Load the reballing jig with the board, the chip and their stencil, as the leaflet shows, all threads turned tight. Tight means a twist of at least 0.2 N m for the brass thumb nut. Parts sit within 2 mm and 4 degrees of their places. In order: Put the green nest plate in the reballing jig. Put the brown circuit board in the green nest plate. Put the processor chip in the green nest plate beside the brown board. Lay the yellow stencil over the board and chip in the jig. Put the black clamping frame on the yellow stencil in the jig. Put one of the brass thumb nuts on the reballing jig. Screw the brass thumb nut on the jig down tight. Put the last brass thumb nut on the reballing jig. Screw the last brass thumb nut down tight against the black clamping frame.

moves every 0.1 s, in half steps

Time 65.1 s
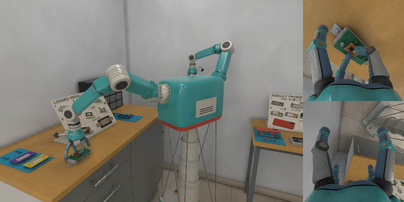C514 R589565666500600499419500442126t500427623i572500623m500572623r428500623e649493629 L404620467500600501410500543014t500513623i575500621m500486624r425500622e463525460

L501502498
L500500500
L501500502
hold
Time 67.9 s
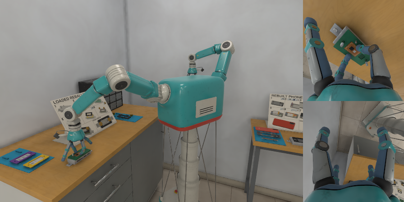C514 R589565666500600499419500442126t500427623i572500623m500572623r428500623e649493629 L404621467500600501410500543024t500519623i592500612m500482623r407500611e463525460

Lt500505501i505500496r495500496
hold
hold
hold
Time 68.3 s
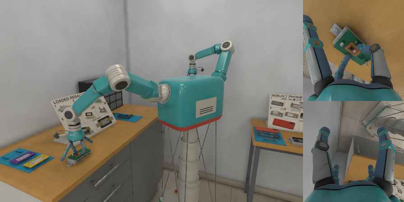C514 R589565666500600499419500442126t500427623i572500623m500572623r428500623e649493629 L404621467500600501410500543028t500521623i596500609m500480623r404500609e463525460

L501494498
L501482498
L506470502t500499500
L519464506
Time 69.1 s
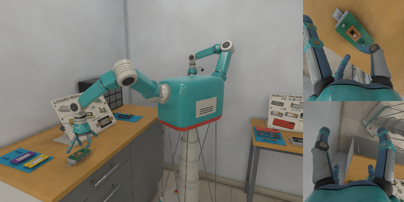C514 R589565666500600499419500442126t500427623i572500623m500572623r428500623e649493629 L412612469500600500410500543028t500520623i596500608m500479623r404500609e472520458

hold
hold
hold
L503490518t500495500m500505500
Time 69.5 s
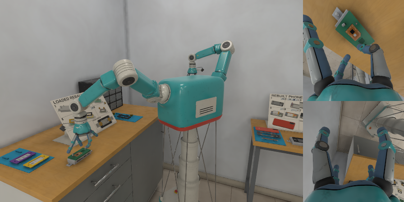C514 R589565666500600499419500442126t500427623i572500623m500572623r428500623e649493629 L412612469500600500410500543027t500520623i596500608m500480623r404500609e472519458

L506482542
L510480572t500495500m500505500e498494506
L511484595t500496498m500506497e489496507
L515488611t500489494i498500502m500515492r504500503e478498512
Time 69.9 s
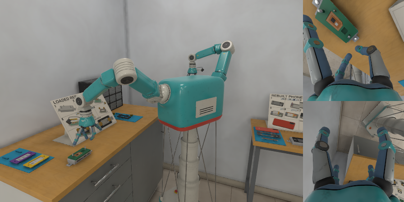C514 R589565666500600499419500442126t500427623i572500623m500572623r428500623e649493629 L414609483500600500410500543016t500514623i596500608m500485623r404500609e471518459

L518490622t500500501i500500499m500501500r499500500e468502518
L519492625t500503502r499500499e458510521
L520494623e449516524
L522496621500498500500i502500498e441522528
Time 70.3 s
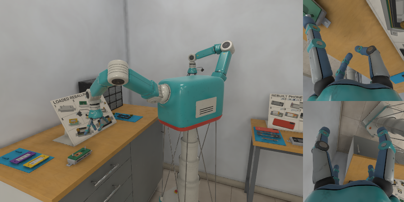C514 R589565666500600499419500442126t500427623i572500623m500572623r428500623e649493629 L418608513500600500410500543014t500514623i593500611m500487622r404500609e463520463

L524498624i502500498e433530534
L526500623500500500500i502500498e427538543
L531502622e424546551
L533504620500494500500i502500498
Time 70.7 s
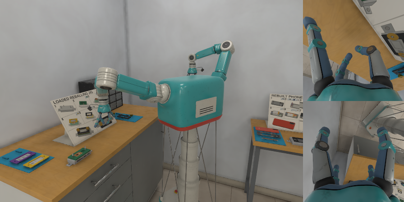C514 R589565666500600499419500442126t500427623i572500623m500572623r428500623e649493629 L425608539500600500410500543014t500514623i592500612m500486623r404500609e448527472

L537506622500486500500i502500498
L540508618500478500500i504500496
L540508616501472502500
L542510617501468502500
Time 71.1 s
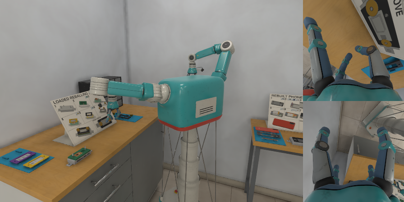C514 R589565666500600499419500442126t500427623i572500623m500572623r428500623e649493629 L432610561500600500405500530014t500514623i592500612m500486623r404500609e432540491

L540512616500468500500
L536514617500468500500
L533514620502468501500e481540626
L522510621502468501500e493530621
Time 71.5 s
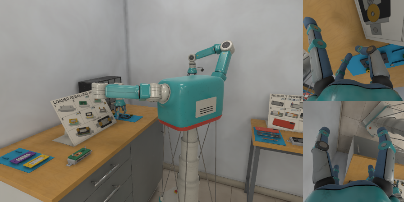C514 R589565666500600499419500442126t500427623i572500623m500572623r428500623e649493629 L441613590500600500400500504014t500514623i592500612m500486623r404500609e425550516

L510506622502470501500
L499506623500470500500
L488504624500468500500
L480502623502468501500
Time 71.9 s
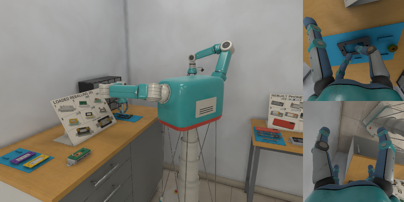C514 R589565666500600499419500442126t500427623i572500623m500572623r428500623e649493629 L440615617501600499402501481014t500514623i592500612m500486623r404500609e428556542

L473502617501472502500
L471504606501478502500
L472506588502484501500
L478510560502492501500
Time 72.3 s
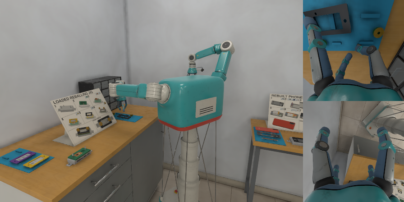C514 R589565666500600499419500442126t500427623i572500623m500572623r428500623e649493629 L434616638501600499406501466014t500514623i592500612m500486623r404500609e438559564

L485514535
L492508514
hold
hold
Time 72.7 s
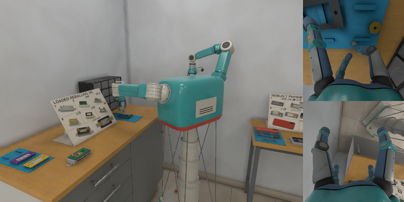C514 R589565666500600499419500442126t500427623i572500623m500572623r428500623e649493629 L433618641500600500406500466014t500514623i592500612m500486623r404500609e442560569

L501498498
hold
L500498500500510500500
L500498500500524500500
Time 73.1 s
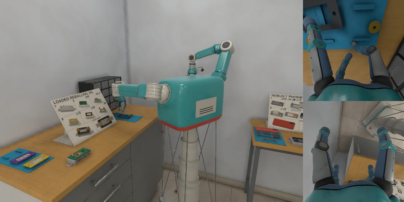C514 R589565666500600499419500442126t500427623i572500623m500572623r428500623e649493629 L433618642500600500404500471014t500514623i592500612m500486623r404500609e442560569

L501500498500540500500
L501500498500552500500
L499502498500562500500
L499502498500566500500
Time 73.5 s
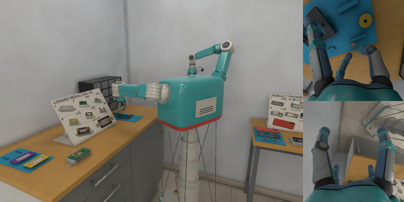C514 R589565666500600499419500442126t500427623i572500623m500572623r428500623e649493629 L432619641500600500401500511014t500514623i592500612m500486623r404500609e442560569

L499502498501570498500
L501502498501568498500
L501502498500566500500
L501502498500560500500
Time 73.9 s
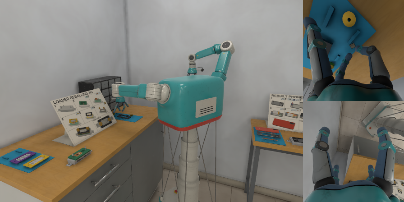C514 R589565666500600499419500442126t500427623i572500623m500572623r428500623e649493629 L432620641500600500418500557014t500514623i592500612m500486623r404500609e442561569

L501504498500548500500
L501508498500534500500
L501512498500518500500
L501512498
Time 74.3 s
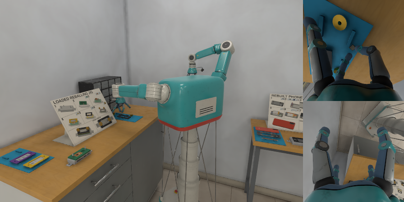C514 R589565666500600499419500442126t500427623i572500623m500572623r428500623e649493629 L432622641500600500431500572014t500514623i592500612m500486623r404500609e443562569

L501506498
hold
L501498498
hold
L501500498
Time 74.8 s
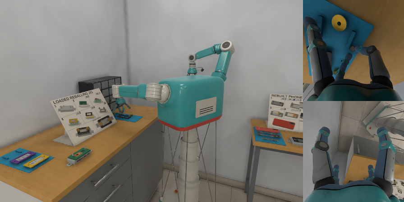C514 R589565666500600499419500442126t500427623i572500623m500572623r428500623e649493629 L432624641500600500431500573014t500514623i592500612m500486623r404500609e443562569

L501506498
L501514498
L500514500
L500508500
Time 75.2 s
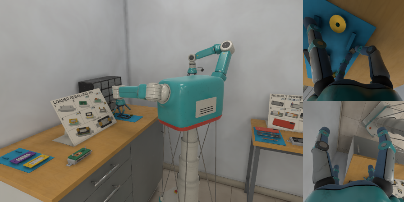C514 R589565666500600499419500442126t500427623i572500623m500572623r428500623e649493629 L432626641500600500431500572014t500514623i592500612m500486623r404500609e443564570

L500502500
L501502498
hold
Lm500499501
L501502498500500500500t500497501m500503501
Lt500496501m500504501
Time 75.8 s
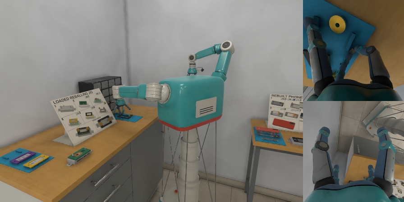C514 R589565666500600499419500442126t500427623i572500623m500572623r428500623e649493629 L432626641500600500431500572013t500513623i592500612m500487624r404500609e443564570

Lt500495500m500505500
Lt500494499m500506499
L500504500t500494499m500501499
Lt500495500
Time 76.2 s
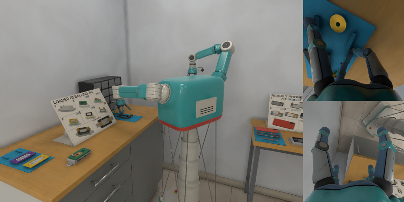C514 R589565666500600499419500442126t500427623i572500623m500572623r428500623e649493629 L432626641500600500431500572004t500505623i592500612m500489624r404500609e443564570

Lt500499500m500503499
Lt500498498i503500497m500509496r501500501
Lt500495496i501500500m500514493r504500504
Lt500492494i497500502m500516491r505500504
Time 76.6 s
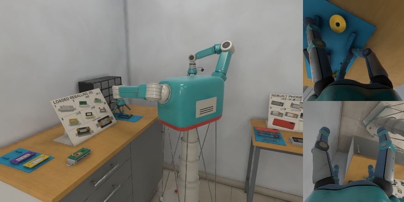C514 R589565666500600499419500442126t500427623i572500623m500572623r428500623e649493629 L432626641500600500431500572002t500506622i592500612m500490623r406500610e443564570

Li495500503m500516491r505500504
Li495500504r505500504
Li494500504r505500504
Li494500504r506500504
